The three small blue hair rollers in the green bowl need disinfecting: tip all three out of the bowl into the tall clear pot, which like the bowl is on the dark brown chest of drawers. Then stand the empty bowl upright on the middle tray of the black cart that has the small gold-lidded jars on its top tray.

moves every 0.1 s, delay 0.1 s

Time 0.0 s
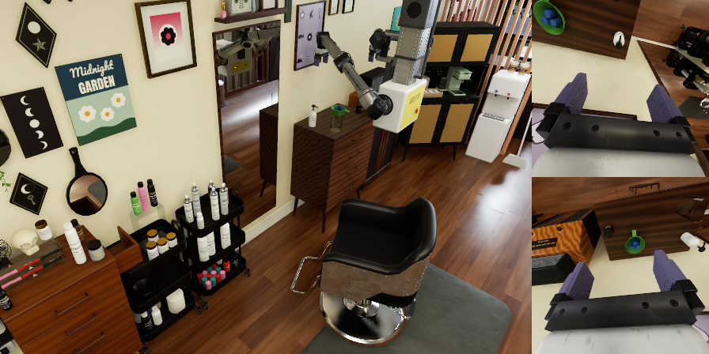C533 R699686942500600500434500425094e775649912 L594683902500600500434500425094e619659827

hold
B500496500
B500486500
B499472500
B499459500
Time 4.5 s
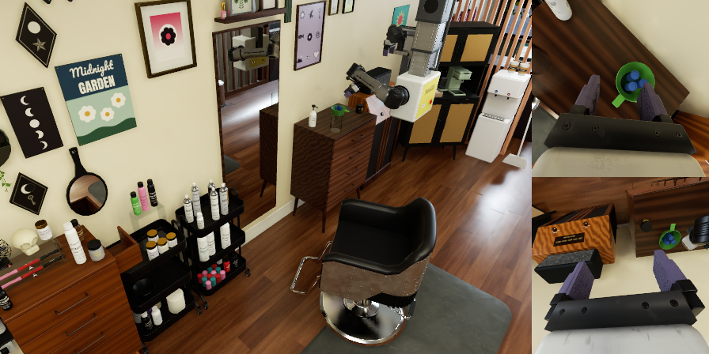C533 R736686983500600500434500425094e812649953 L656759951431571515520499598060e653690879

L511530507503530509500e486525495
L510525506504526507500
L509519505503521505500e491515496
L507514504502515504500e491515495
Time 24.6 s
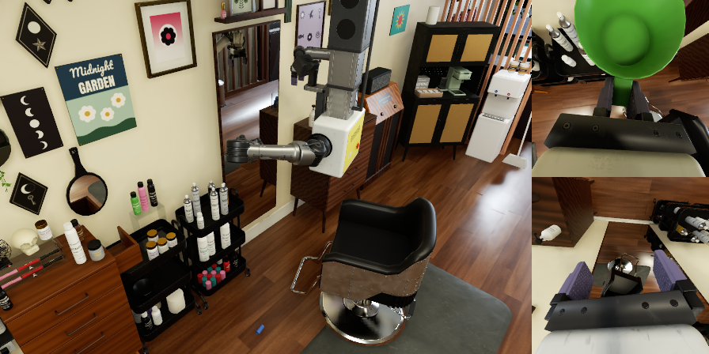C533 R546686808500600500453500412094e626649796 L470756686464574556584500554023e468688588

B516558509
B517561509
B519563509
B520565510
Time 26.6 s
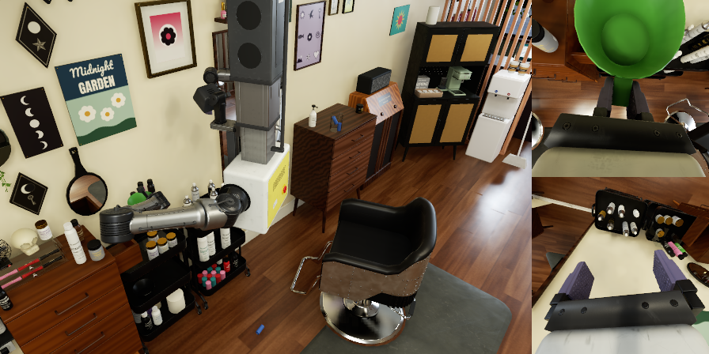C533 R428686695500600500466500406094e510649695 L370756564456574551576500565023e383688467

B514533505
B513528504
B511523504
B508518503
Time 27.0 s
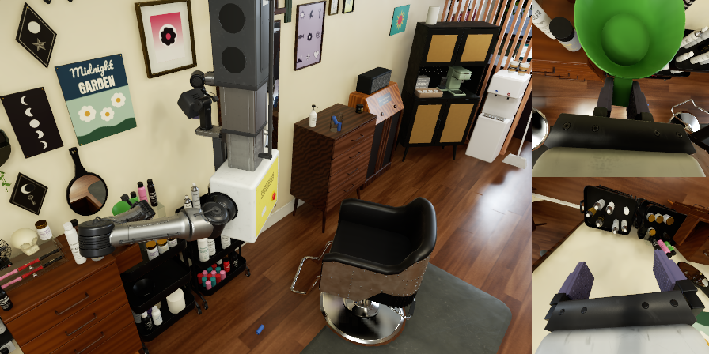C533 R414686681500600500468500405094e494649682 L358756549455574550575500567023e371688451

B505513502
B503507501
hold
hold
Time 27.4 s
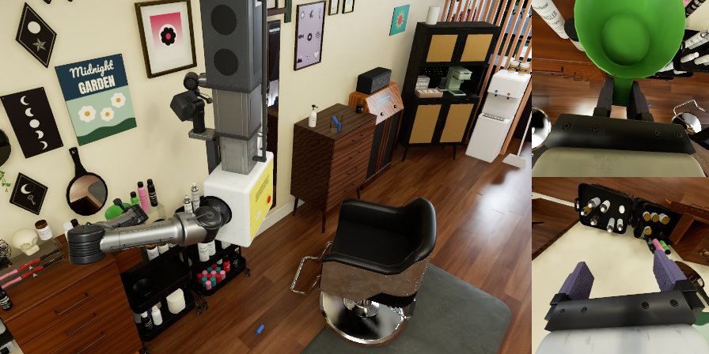C533 R410687677500600500469500405094e491649679 L355756544455574550574500567023e369688448

hold
hold
hold
hold
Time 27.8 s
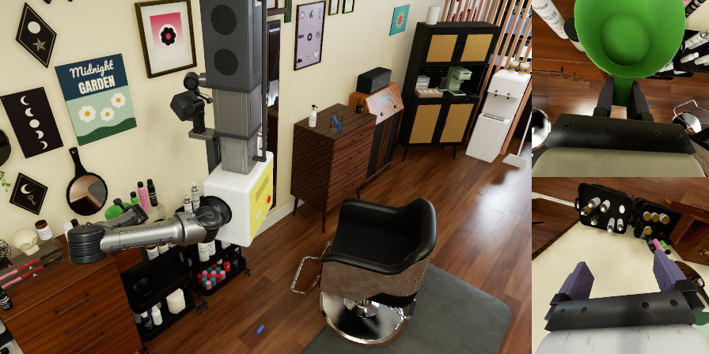C533 R410686677500600500469500405094e491649679 L355756545455574550574500567023e369688448

R502505501500499500500 L501501500
R504511502499498499500 L501502499500501500500e501508496
R507519503498497499500 L503504498e501512494
R510526505498496499500 L504506497500501500500e501511494
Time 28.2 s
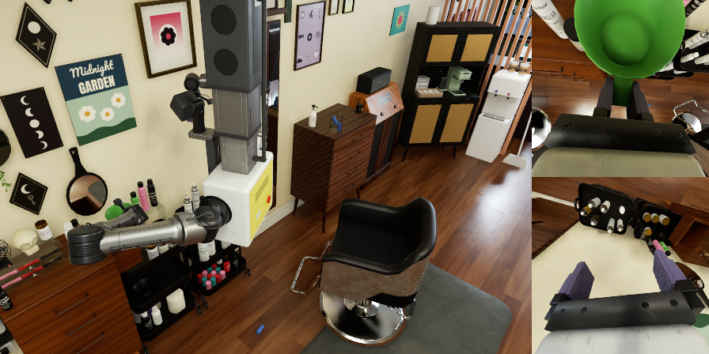C533 R411689677501600500470500405094e492650680 L355757545456574550575500567023e369689447

R514535506498495498500 L504508497500502500500e501510496
R516542506497494498500 L505509497499503500500e500509496
R518546505496493498500 L507511496499503500500e501513493
R520547505495493498500 L507512495499503499500e503518491
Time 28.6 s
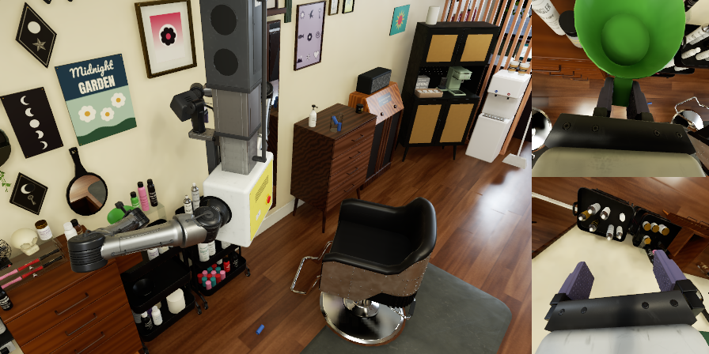C533 R417706680504600495479496402094e498664688 L357760543457575551577501564023e370695444

R522548503495493499500 L507513494500503499500e504516492
R521546500495494499500 L507511495500503500500
R518539499496495499500 L506511496499503500500
R515530499497495500500 L505509497499502500500
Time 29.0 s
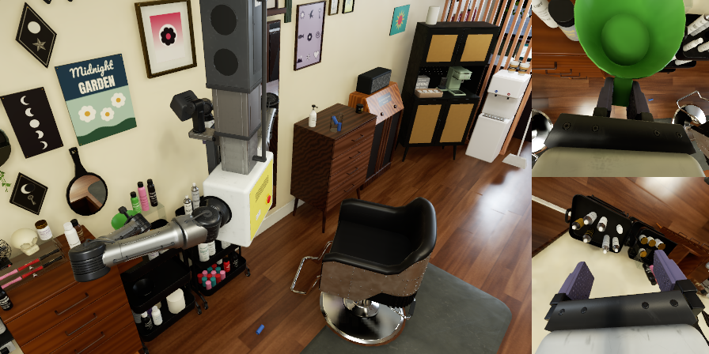C533 R426725681506599489487490401094e504679693 L360765541460576552579500561023e371699442

R513527498497496500500e512538505 L504507497500502500500
R513529496496496500500e512518500 L504507497500502500500
R514531495496495500500e513488494 L504508496499502499500
R516531496496495501476 L505508497499502499500
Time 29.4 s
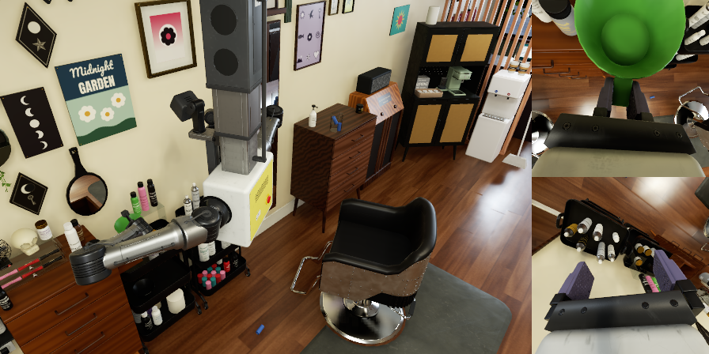C533 R432738680507598484494484401094e510694696 L362769540462576552581501558023e371701441

R518536494495494501500 L506510497500503500500e503511496
R519542491495493502500 L507511495500503500500e504512494
R520546488495493502500 L507512494499503500500
R520546486494492502500 L506512495499503500500e503510494
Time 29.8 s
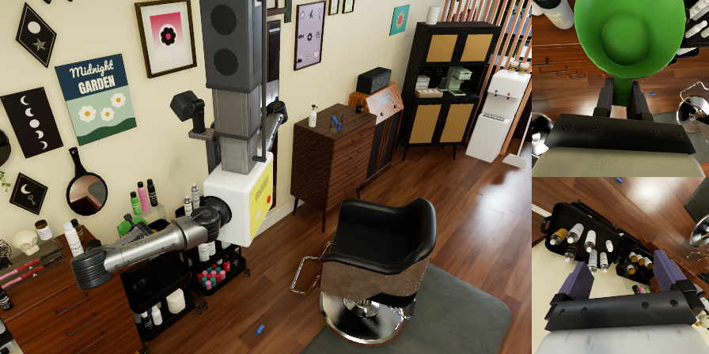C533 R440757676507597477505476403091e515686692 L365774538465577553584501554023e373706439

R519546485495492503500e500502501 L507513495499504499500e505515493
R518545484495492504500e498508502 L507512495500504499500
R517545484495492503500 L507512495500503500500
R515546483496492503500 L507512495499503500500
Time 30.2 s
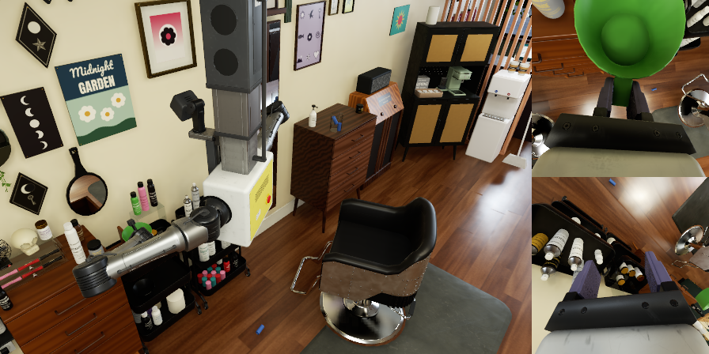C533 R449777670506595469518469407070e514690694 L368779536469578554587500550023e375711436

R514546482497491504500 L507512495499503500500
R514546481497491505500 L507512495499503500500
R514547481498491505500 L507513495499503499500
R513546482499491504500 L507513495500503499500e507512492
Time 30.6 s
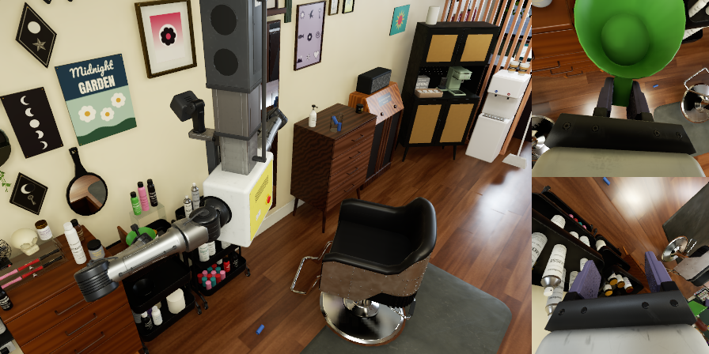C533 R454795663504594465531466411070e512699695 L371784534471579554589501546023e376713435

R512546482499491504500 L507512495500503500500e507512492
R512547481500492504500 L508512494499503500500e505509495
R511547481501492504500 L507512495499504500500
R510547482501491504500 L507512495499504500500
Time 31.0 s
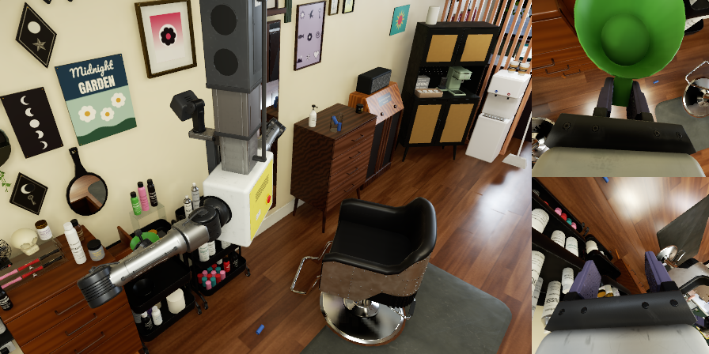C533 R460816654503593464545467417070e510715696 L374790531474580555591501542023e378717433

R511547482502491504500 L507512495499503499500
R511546481503492504500 L507512495500503499500
R512546481503492504500 L507512494500503500500
R513547481504492504500 L507513494499503500500
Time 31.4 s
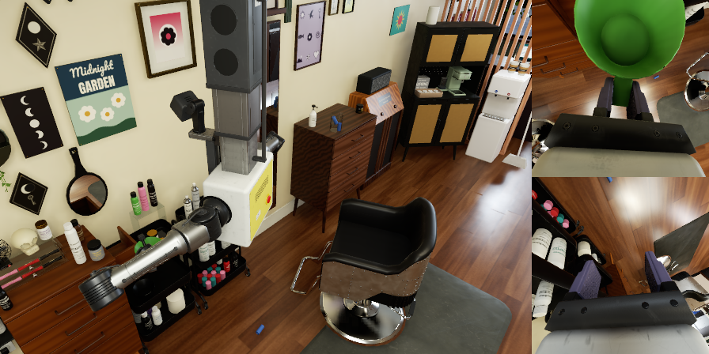C533 R465837646502594467557472423070e510733693 L377795529478580555593501537023e379719432

R513546481505492503500 L507513495499503500500e505509496
R513545481505493503500 L507512495499504499500e507510495
R515545480505493503500 L507512494499504499500e505507497
R517544479506493502500 L507512495500503500500
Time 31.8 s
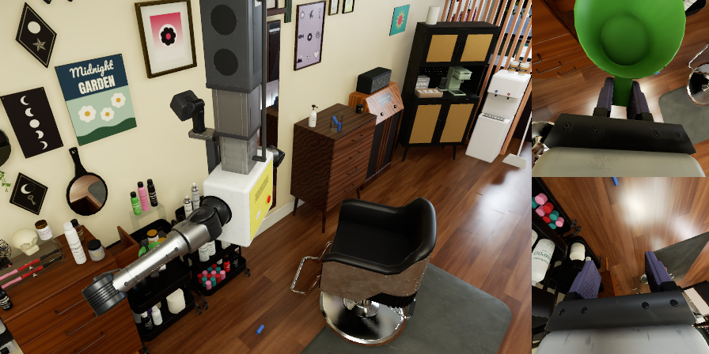C533 R471858638500596473568480429070e511751685 L381801527481581555595501532023e381723431

R518543479507493502500 L507512495500503500500
R519542478507494502500 L507512495499503500500
R521540477507494501500 L508513495499503499500
R523538478508495501500 L507512495499503499500
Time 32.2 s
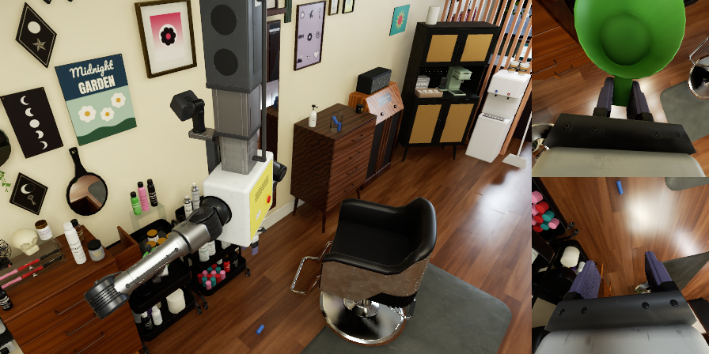C533 R479877628499598482575488435070e514767673 L384806525484582555596501527023e382725430

R523535479508495501500 L507511495500503500500
R524532478508495500500 L507510496500503500500
R522525481507496500500 L505509496499503500500
R518519485505497500500 L503507497
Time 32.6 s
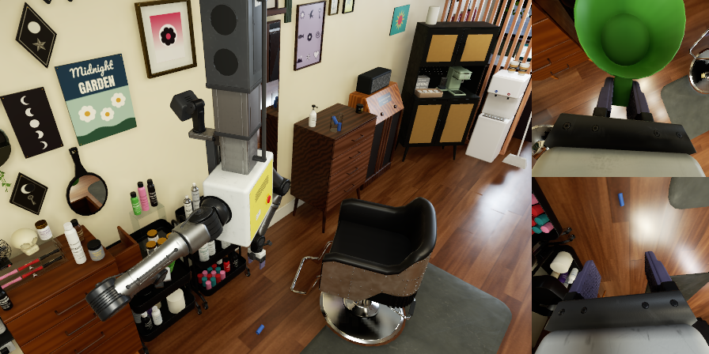C533 R490894617500600494581497441070e519781654 L387812522487583555598500522023e382728430

R513513490504498499500 L503505498500501500500
R509508493503499499500 L502503499
R504504497
L500500500
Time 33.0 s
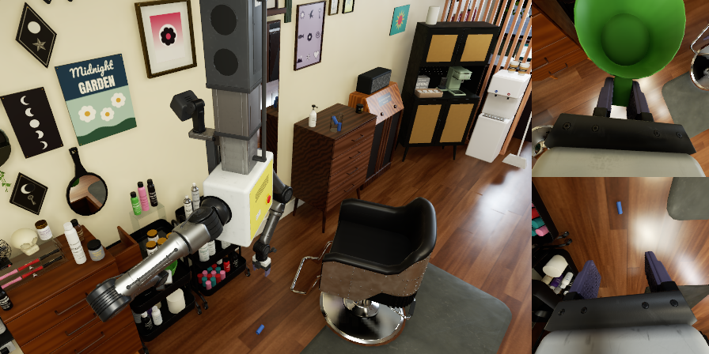C533 R495899613500600500582500443070e521784648 L388814521488583555598500520023e383729430

R500500501
R500500500 L500500500
hold
R500502500 L500502500
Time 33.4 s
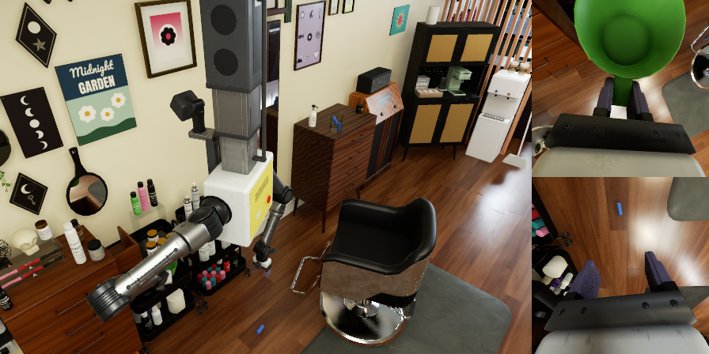C533 R496900613500600500582500443070e521784648 L388814521488583555598500521023e383729430

R500505500e499506501 L500506500e499505501
R500510500e499511502 L500510500e499510501
R500515500e500516502 L500515500e500515500
R500520500e500520500 L500519500e500519500
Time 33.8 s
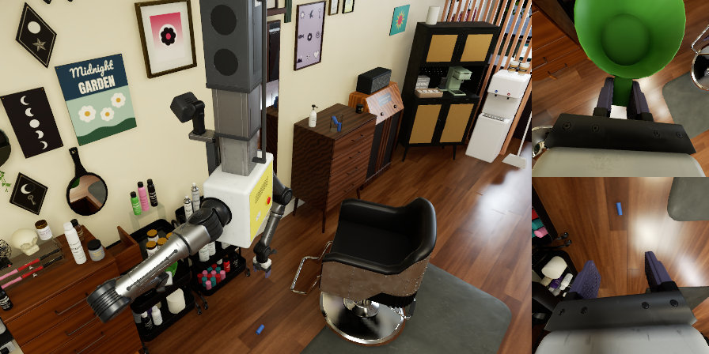C533 R496902613500600500582500443070e520787648 L388817521488583555598500521023e383731431

R500524500e499523498 L500523500e500523500
R500525500e498523497 L500525500e500524501
R500523500e499521498 L500523500e500522501
R499520500e500520500 L500520500e500520500
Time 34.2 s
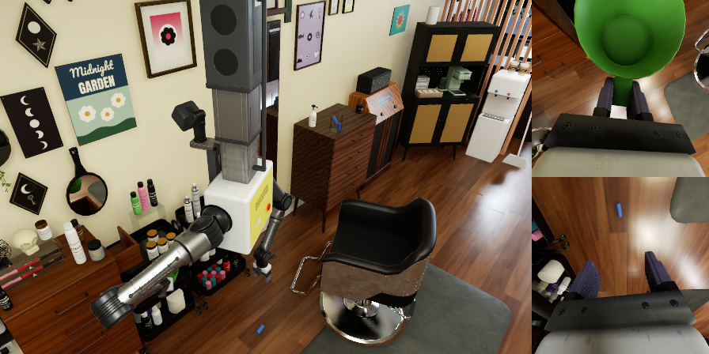C533 R496913613500600500582500443070e520796647 L388827521488583555598500521023e382741431

R500519500e500520501 L500520500e500520499
R500520500e500520500 L500521500e501521500
R500520500e500520500 L500519500e500520500
R500520500e500520500 L500519500e500520500
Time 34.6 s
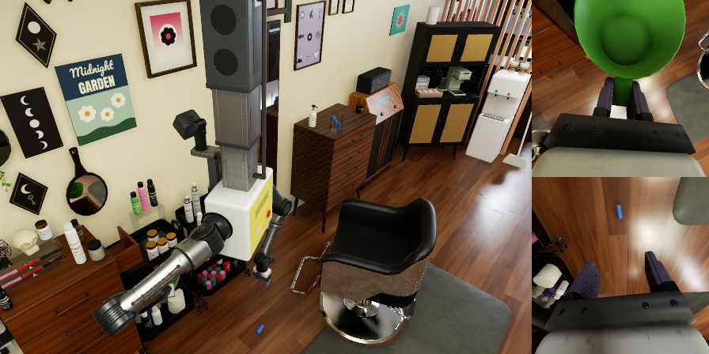C533 R496922613500600500582500443070e520805647 L388836521488583555598500521023e382750431

R500521500e500520499 L500521500e500521500
R500520500e500520500 L500520500e500520500
R500520500e500520500 L500520500e500520499
R500519500e501520501 L500519500e501519499
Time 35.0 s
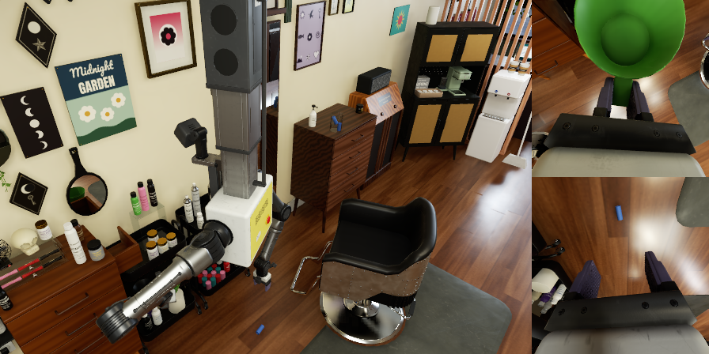C533 R496931613500600500582500443070e520814647 L388845522488583555598500520023e382759431

R500519500e501520501 L500519500e500520499
R500521500e500521500 L500521500e500521500
R500521500e500521500 L500521500e500521500
R500520500e500521500 L500520500e500520499
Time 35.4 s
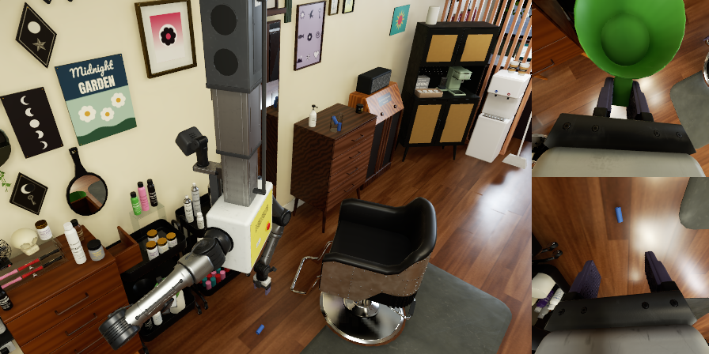C533 R496940613500600500582500443070e520823647 L388854521488583555598500521023e382768431

R500520500e500520500 L500519500e501520499
R500520500e500520500 L500519500e501520499
R500520500e500520500 L500520500e500520500
R500518500e500519501 L500519500e500519500
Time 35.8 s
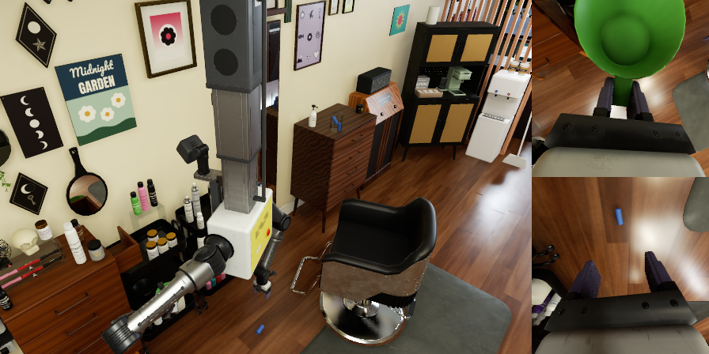C533 R496949613500600500582500443070e520832647 L388863522488583555598500521023e383777431

R500515500e501517503 L500515500e500517499
R499511500e502514504 L500511500e501513498
R500506500e502508502 L500506500e500507499
Re501502500 Le500502500
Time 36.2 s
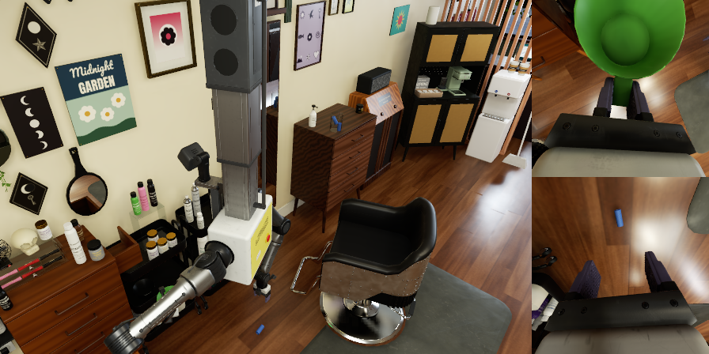C533 R496956613500600500582500443070e520840648 L388870522488583555598500521023e383784431

hold
hold
hold
hold
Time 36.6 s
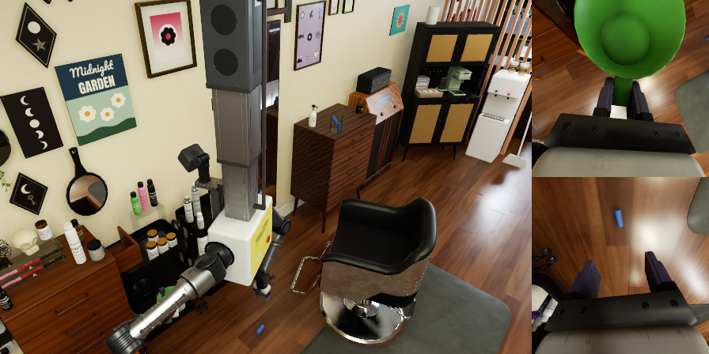C533 R496956613500600500582500443070e521840648 L388870522488583555598500521023e382785431

R500502500 L500501500
R500505500e500505500 L500505500e500505500
R500510500e500510501 L500510500e500510499
R500515500e500515501 L500515500e501515499
R500519500e500518500 L500518500e501518499
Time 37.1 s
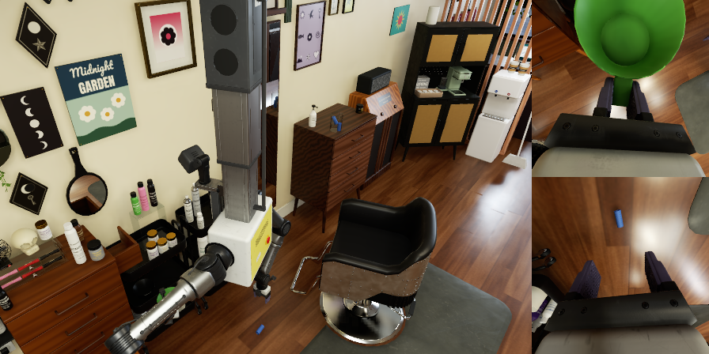C533 R496958613500600500582500443070e520843648 L388873522488583555598500521023e382787431

R500523500e499522498 L500523500e500522500
R500525500e498523497 L500525500e500523501
R500524500e498522498 L500524500e500522501
R500521500e500521499 L500522500e500521500
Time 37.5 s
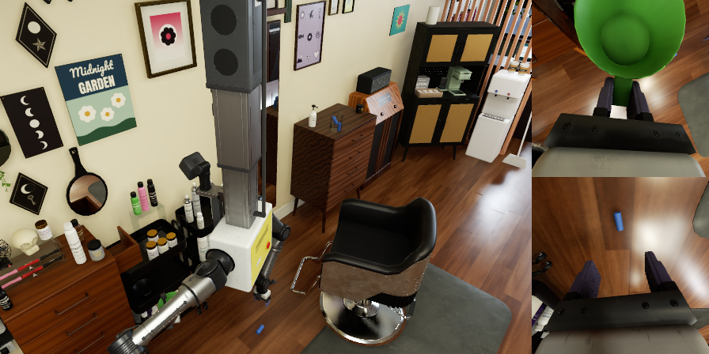C533 R496970613500600500582500443070e520854647 L388884522488583555598500521023e382799431

R500520500e500520500 L500520500e500520500
R500519500e500520501 L500519500e500519499
R499520500e500520500 L500519500e501520499
R500519500e501520500 L500519500e501520499
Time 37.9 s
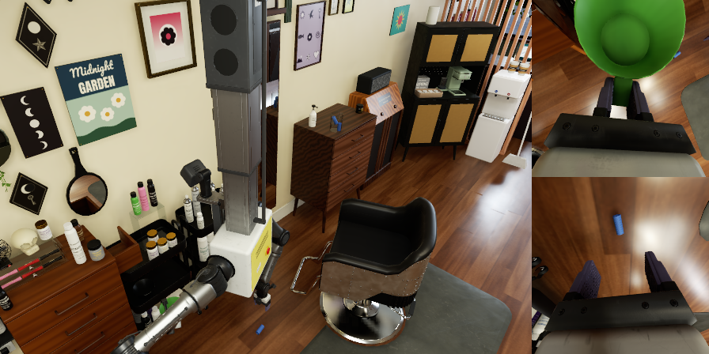C533 R496978613500600500582500443070e520863647 L388893522488583555598500521023e382808431

R500520500e500520500 L500520500e500520500
R500519500e500520501 L500519500e500519500
R500520500e500520500 L500520500e500520500
R500521500e500521499 L500521500e500521500
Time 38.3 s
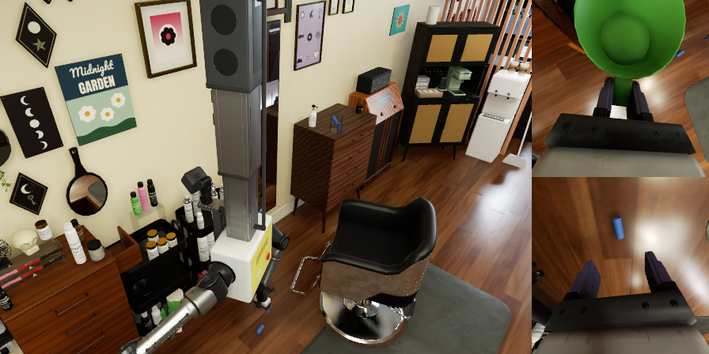C533 R496986613500600500582500443070e520870647 L388901522488583555598500521023e382814431

R500521500e500521499 L500521500e500521500
R500521500e500521500 L500521500e500521500
R500520500e500520501 L500520500e501520499
R500520500e500520500 L500520500e501520499
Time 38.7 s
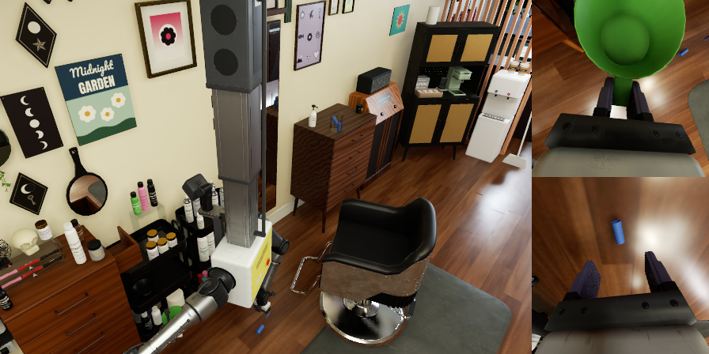C533 R496996613500600500582500443070e520879647 L388910522488583555598500521023e382823431

R500519500e500519500 L500519500e500519499
R500519500e500519501 L500518500e500518500
R500519500e500520501 L500519500e500519500
R500520500e501520500 L500520500e500520499
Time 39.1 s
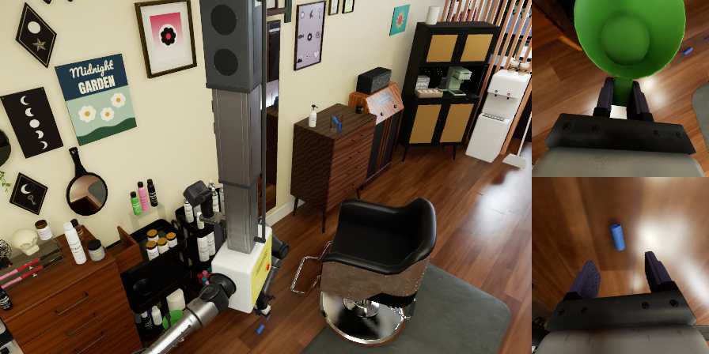C533 R496999613500600500582500443070e520888647 L388918522488583555598500521023e382832431

R500518500e502519502 L500518500e501519499
R500513500e502516504 L500513500e501515498
R500508500e502510503 L500507500e501509498
Re501504501 Le500503499
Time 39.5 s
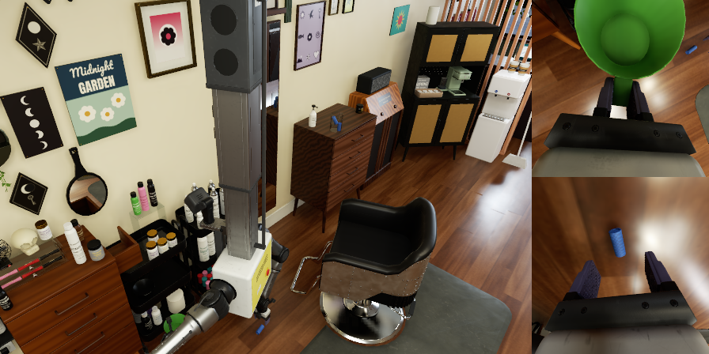C533 R496999613500600500582500443070e520896648 L388926522488583555598500521023e383840431

hold
hold
L500501500
hold
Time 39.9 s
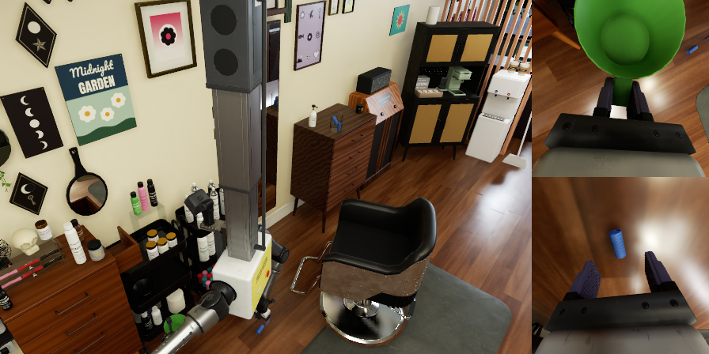C533 R496999613500600500582500443070e521897648 L388926522488583555598500521023e382841431

R500501500500500500497
R499505500
R497510499
R495517497500499500500
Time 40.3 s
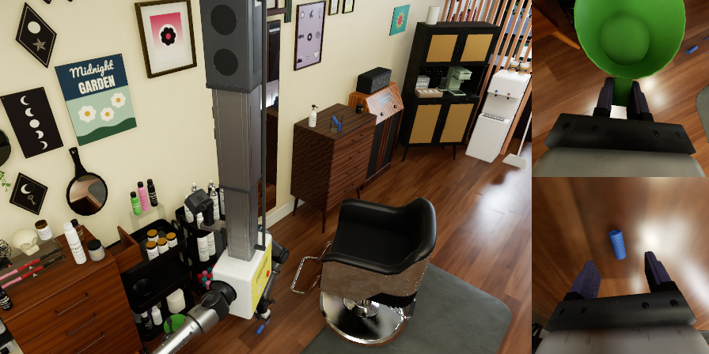C533 R496999613500600500582500443067e520897648 L388927522488583555598500521023e382841431

R494523496500498501497
R494528496
R495531497500499500497
R497529499
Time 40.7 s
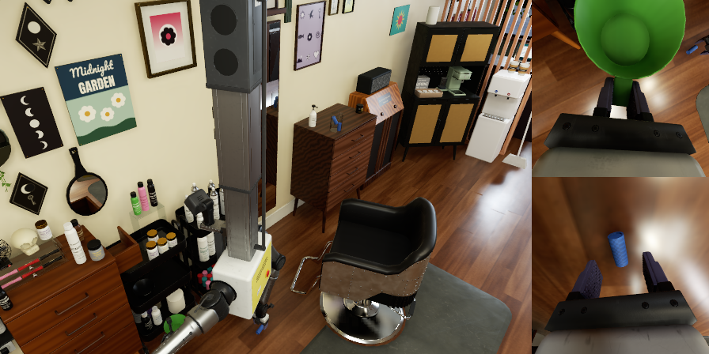C533 R493999612499600500583500445061e515903640 L388927522488583555598500521023e382841431

R498525500501500500497
R499519500
R500514500500500500497
R501509500
